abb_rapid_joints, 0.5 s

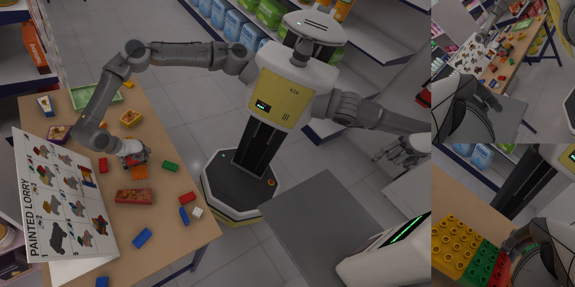R joints 77 66 -102 66 -48 92 35, 556 -386 43, 0 0 -100, -87 50 0, 61, tips 12 11 134, 26 88 135, 8 88 135, -11 47 60. L joints -35 87 89 130 145 -94 -16, 271 397 378, 0 1 -100, -42 91 1, 55, tips 11 -2 134, 16 -100 136, 7 -47 80, -11 -44 71. Torso joints 612. Base. Camera 923 55 867, -60 -20 -77, -49 86 16
T_ROB_R: MoveAbsJ [77.1,66.1,-102.2,66.4,-47.9,92.0,35.0], vmax, fine, tool0;
T_ROB_R: g_MoveTo 60.9;
T_ROB_R: Set_thumb [12.1,10.8,133.7];
T_ROB_R: Set_index [26.5,87.7,135.3];
T_ROB_R: Set_middle [7.8,88.0,135.3];
T_ROB_R: Set_ring [-11.0,47.0,60.2];
T_ROB_L: MoveAbsJ [-34.8,86.6,88.6,130.5,145.3,-93.8,-15.8], vmax, fine, tool0;
T_ROB_L: g_MoveTo 55.0;
T_ROB_L: Set_thumb [10.6,-2.0,133.8];
T_ROB_L: Set_index [16.2,-99.7,135.5];
T_ROB_L: Set_middle [6.6,-46.7,80.2];
T_ROB_L: Set_ring [-11.1,-43.8,71.3];
Set_torso [612.3];
Set_base [0.0,0.0,0.0];

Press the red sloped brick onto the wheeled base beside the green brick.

T_ROB_R: MoveAbsJ [77.0,66.2,-102.2,66.7,-48.0,91.7,35.0], vmax, fine, tool0;
T_ROB_R: g_MoveTo 75.7;
T_ROB_R: Set_thumb [10.9,3.2,133.7];
T_ROB_R: Set_index [25.9,97.4,135.3];
T_ROB_R: Set_middle [7.3,97.5,134.7];
T_ROB_R: Set_ring [-11.0,44.5,65.7];
T_ROB_L: MoveAbsJ [-34.8,86.4,88.8,130.6,145.4,-93.9,-15.7], vmax, fine, tool0;
T_ROB_L: g_MoveTo 54.9;
T_ROB_L: Set_thumb [10.2,-2.7,133.8];
T_ROB_L: Set_middle [6.6,-46.7,80.3];
T_ROB_L: Set_ring [-11.1,-44.1,70.5];
Set_base [-0.1,0.0,0.0];
